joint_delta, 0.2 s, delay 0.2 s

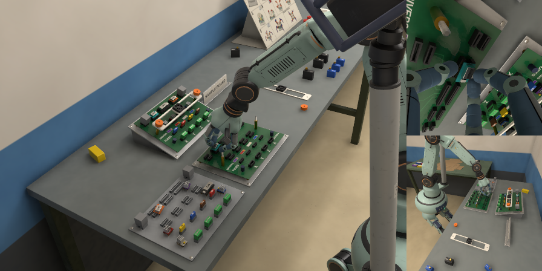R joints -26 8 115 -19 22 23, 461 209 46, 41 14 -90, 86 26 44, 15, tips 0 -32 147, 7 3 146, -6 3 146. Torso joints 154. Base. Camera -335 869 820, 64 -50 -59, -64 -76 -6

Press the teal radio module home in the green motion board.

R509530414590646407498t500500499i498500499m501500499 B500500500
